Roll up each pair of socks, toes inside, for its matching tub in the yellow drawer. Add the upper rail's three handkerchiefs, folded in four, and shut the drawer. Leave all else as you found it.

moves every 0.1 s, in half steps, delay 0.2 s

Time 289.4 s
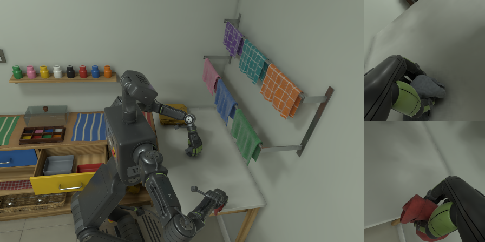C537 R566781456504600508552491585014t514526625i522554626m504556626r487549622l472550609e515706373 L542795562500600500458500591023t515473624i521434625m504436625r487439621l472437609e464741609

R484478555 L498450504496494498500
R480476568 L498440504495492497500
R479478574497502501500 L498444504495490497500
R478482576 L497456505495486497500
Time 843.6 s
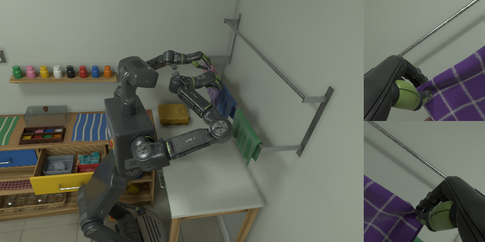C537 R556657535574562526559422520000t516538625i522552626m504554626r488554621l473549609e553665461 L548659589581559501441581499000t516459623i520445626m504446625r488453620l473450609e445694626

R504556488498500510500t500512496i498491497r500501501e498486474 L505558486500500510500
R506556487498500510500e498488474 L505558489499500512500
R508558491496500509500t500511496i499492497e498488479 L507560490500500514500
R508558491496500509500t501513496i499492497r500499500e495486482 L508558491501500513500
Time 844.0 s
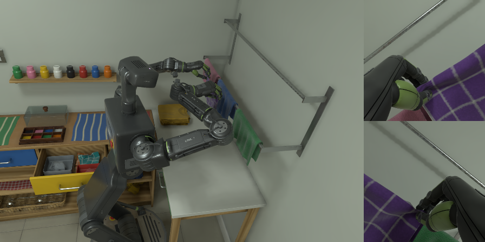C537 R557670534569568525564427523000t516538625i522552626m504553626r488553621l473549609e553662455 L549673588576565501435576499000t516459623i520445626m504446625r488453620l473450609e443698626

R508558491496500509500t501512496m500496498e495484482 L508558491501500513500
R508558491496500509500e493482485 L508558491500500514500
R508558491498500510500t501514495e501500491 L510558490501500513500
R508558491498500510500t501513496r500499500e511520495 L510560490501500513500
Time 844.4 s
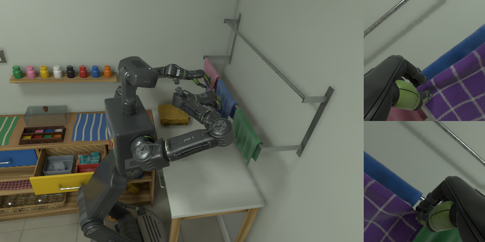C537 R559684533564574522569432525000t515537625i522550626m504553626r488553621l473549609e552659451 L551687587569573501427569499000t516459623i520445626m504446625r488453620l473450609e443701625

R511560491497500508500e514530497 L510558490500500514500
R511560491497500508500e514532498 L511558491500500514500
R510558492497500508500 L511558491499500512500
R508558491497500508500r500499500 L508558491500500510500
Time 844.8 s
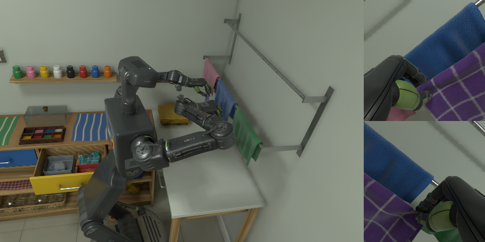C537 R561697531559578521574438526000t515537625i522550626m504553626r488552621l473549609e553662450 L553700585561579501421561499000t516459623i520445626m504446625r488453620l473450609e445704625

R508558491496500509500 L507558490500500510500
R510558490498500510500e510530492 L507560490499500512500e512514496
R510558490499500509500 L510560490500500510500e513514495
R510558490497500508500r500499500 L510558490500500510500
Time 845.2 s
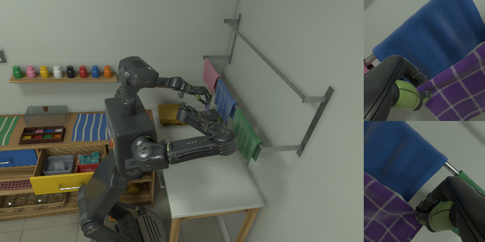C537 R563711530553583518578444528000t515537625i522550626m504553626r488551621l473549609e556669449 L555714584554584501416554499000t516459623i520445626m504446625r488453620l473450609e447708624

R510558490497500508500 L510558490500500510500
R511558491497500508500 L510560490500500510500
R511558491497498508500 L510558490502500508500
R511558491497500508500r500499500e506530492 L510558490502500508500
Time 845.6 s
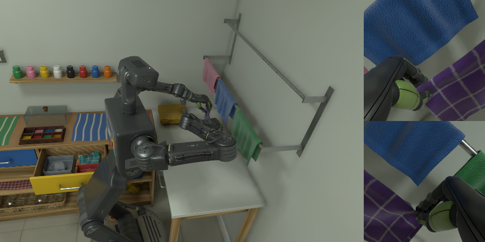C537 R565724528548586517581449529000t515537625i522550626m504553626r488550621l473549609e558676448 L558728582548588500412548499000t516459623i520445626m504446625r488453620l473450609e450712623

R510558490499500509500e504526491 L510558490500500510500
R510558490498500510500e505538486 L510558490500500510500
R511558491496500509500 L510560490500500507500
R511554491497500508500r500499500 L510556490500500507500
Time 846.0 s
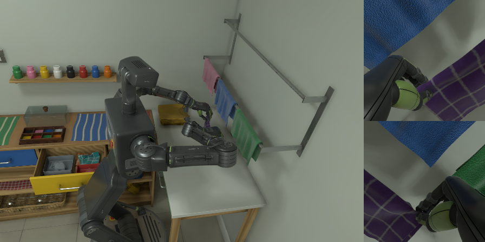C537 R568738527542589515584455530000t515537625i522550626m504553626r488549621l473549609e559683446 L560741581541591501409541499000t516459623i520445626m504446625r488453620l473450609e453717621

R510550492498500506500 L508552491500500507500
R507542493498500506500 L507542493501500506500e514512490
R505530493 L505530493e512506494
R503516495 L502516494501500503500e508506496
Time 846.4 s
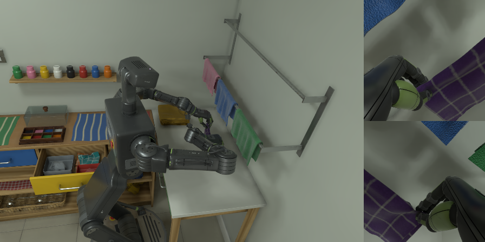C537 R570750525537592513587461531000t515537625i522550626m504553626r488548621l473549609e560691444 L562754579536593500407536499000t516459623i520445626m504446625r488453620l473450609e456722618

R501508496499500502500r500499500 L498506496e505504496
hold
hold
hold
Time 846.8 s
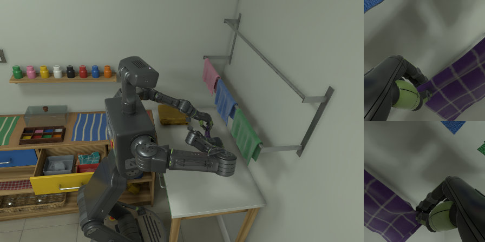C537 R571754525535593512587463531000t515537625i522550626m504553626r488548621l473549609e560694443 L563757578534594501406534499000t516459623i520445626m504446625r488453620l473450609e457723617

hold
R498496499r500499500
R500496500 L500496500
hold
L500496500
hold
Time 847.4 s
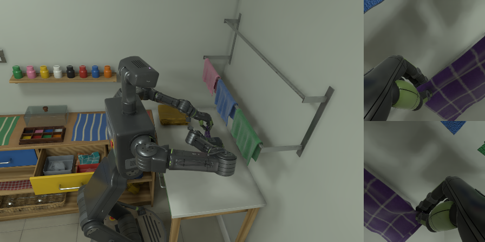C537 R571753525535593512587463531000t515537625i522550626m504553626r488547621l473549609e560693443 L563757579534594501406534499000t516459623i520445626m504446625r488453620l473450609e457723617

L498498499
hold
E499501
E492514
E479540
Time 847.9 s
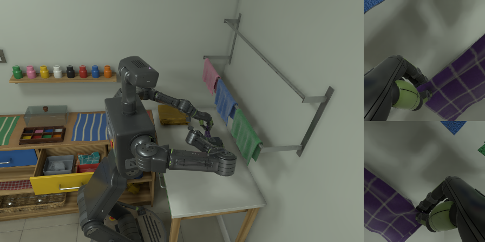C537 R571753525535593512587463531000t515537625i522550626m504553626r488546621l473549609e560693443 L563757579534594501406534499000t516459623i520445626m504446625r488453620l473450609e457723618

R498498499 E465568
E457583
E461575
E474549
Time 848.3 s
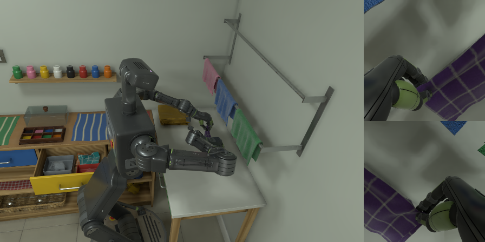C537 R571753525535593512587463531000t515537625i522550626m504553626r488546621l473549609e560693443 L563757579534594501406534499000t516459623i520445626m504446625r488453620l473450609e457723618

hold
hold
hold
hold
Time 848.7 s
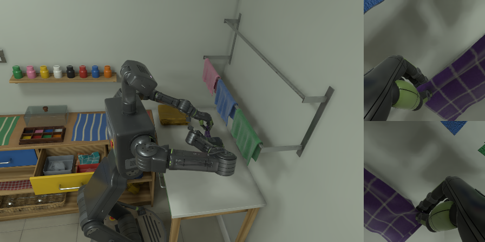C537 R571753525535593512587463531000t515537625i522550626m504553626r488546621l473549609e560693444 L563757579534594501406534499000t516459623i520445626m504446625r488453620l473450609e457723618

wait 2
R493506495 L493504495
R487514495502500501500 L485512494501500498500
R479522493 L477520493499500497500
R473528491501500498500 L472526490500500496500
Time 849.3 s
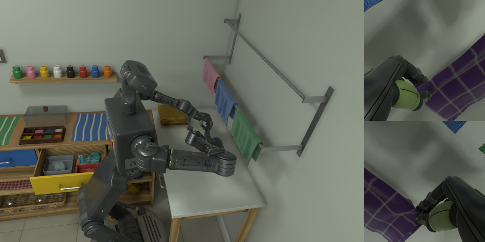C537 R570755525535593512587463531000t515537625i522550626m504553626r488546621l473549609e560694444 L562758579534594501406535499000t516459623i520445626m504446625r488453620l473450609e457723617

R467530491502500496500 L469528491500500496500
R464528492502498496500e498524514 L466526492500500496500
R464526492502500494500e498522521 L466524492500500494500
R463526491502500494500e495530522 L466524492500500494500
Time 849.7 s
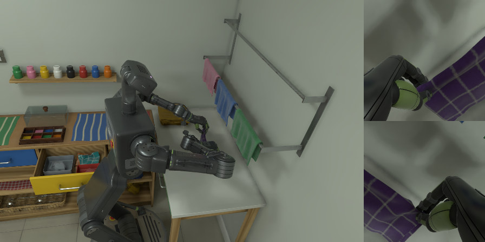C537 R565761523536592513587461531000t515537625i522550626m504553626r488546621l473549609e560699445 L556764577537593500407537499000t516459623i520445626m504446625r488453620l473450609e451727617

R462528493502500494500e495532522 L466524492500500494500
R466530492502500494500e493534521 L467526491500500494500
R468530493502500494500e493532521 L469528491500500496500
R469530491502500496500e492532520 L469528491500500496500
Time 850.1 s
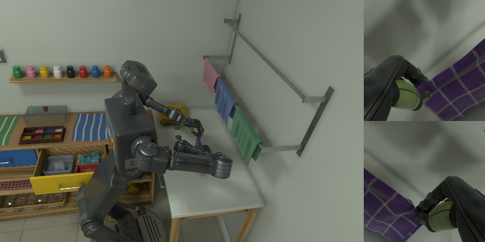C537 R557767522540590515585457530000t515537625i522550626m504553626r488546621l473549609e559705449 L549770576542591500409542499000t516459623i520445626m504446625r488453620l473450609e443730617

R467530491502500496500e490534520 L468528493500500494500
R467530491502500494500e489534521 L468530493500500494500
R466530492502500494500 L469528491501500492500
R468530493502500494500 L467528491501500492500
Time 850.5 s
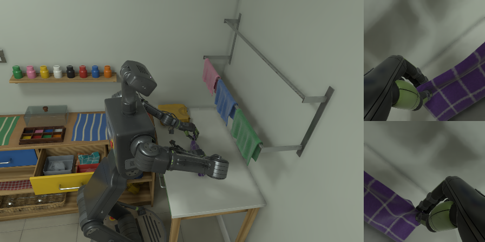C537 R550774521543589516583454530000t515537625i522550626m504553626r488546621l473549609e557712454 L543776575546589500411546499000t516459623i520445626m504446625r488453620l473450609e436733615

R467530491503500493500e481548509 L467526491500500494500e466512488
R464528492503500493500e476558501 L469526491500500494500e467512486
R465528490503500493500e473562497 L468526493501500492500e464516483
R464528492503500493500e469564491 L466526492499500491500e459518479
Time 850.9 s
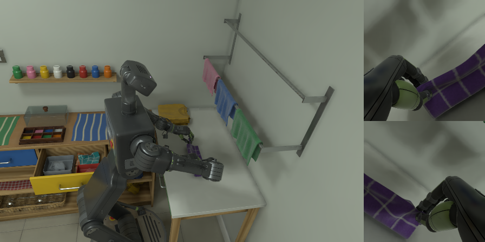C537 R543781519548586518581449529000t515537625i522550626m504553626r488546621l473549609e554721458 L536782573551586501414551499000t516459623i520445626m504446625r488453620l473450609e428737612

R464528492504500491500e457582469 L464524492499500491500e458516476
R464526492504500491500e450584459 L464522492500500489500e459516474
R463526489504500491500t501514495r500499500e448574463 L465520490500500489500e456516471
R463522491504500491500t501513496e449562472 L463518489501500492500
